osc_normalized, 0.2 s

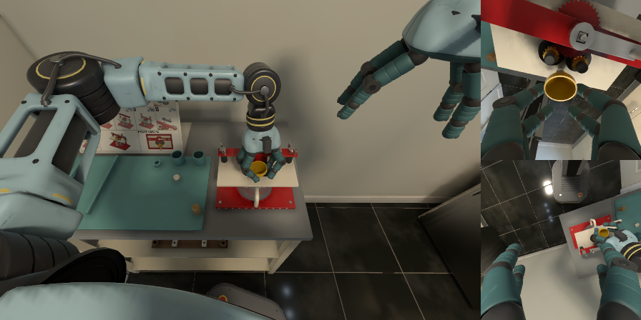R 403 -119 420, 0 0 -100, 0 100 0, 112, tips 19 -66 131, 19 66 131, -19 66 131, -19 -66 131. L 412 57 184, -21 -14 -97, 53 -85 1, 39, tips 19 27 131, 19 -28 131, -19 -19 129, -19 19 129. Base. Camera 126 23 586, 60 19 -78, 30 -95 0

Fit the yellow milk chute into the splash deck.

[0.000, 0.000, 0.000, 0.000, 0.000, 0.000, -1.00, 0.000, 0.000, 0.000, 0.000, 0.000, 0.000, 0.000, 0.000, 0.000, 0.000, 0.000, 0.000, -0.008, -0.001, -0.024, 0.036, -0.001, 0.000, 0.56, 0.000, 0.000, 0.000, 0.000, 0.000, 0.000, 0.000, 0.000, 0.000, 0.000, 0.000, 0.000, 0.000, 0.000, 0.000]
